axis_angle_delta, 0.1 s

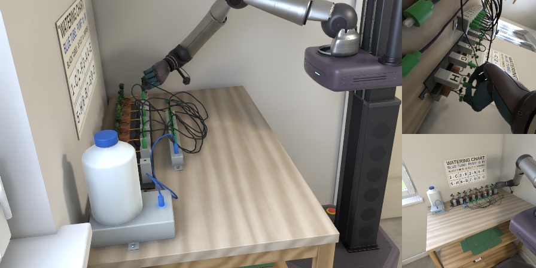R 744 -183 954, 93 5 -36, -4 100 4, 1, tips 17 35 106, 19 57 108, 7 45 63, -10 43 56, -22 42 51. Base. Camera 682 1354 1493, -9 -89 -44, -99 13 -5

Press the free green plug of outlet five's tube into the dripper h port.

position: 0.0 -0.2 -0.6; rotation: -0.03 0.94 -0.34 0.2; gripper: 0.0; thumb: 0.3 1.6 -0.9; index: 0.3 -1.7 -1.0; middle: 0.0 -0.1 0.0; ring: 0.0 0.0 0.0; little: 0.0 0.0 0.0
base: 0.0 0.0 0.0
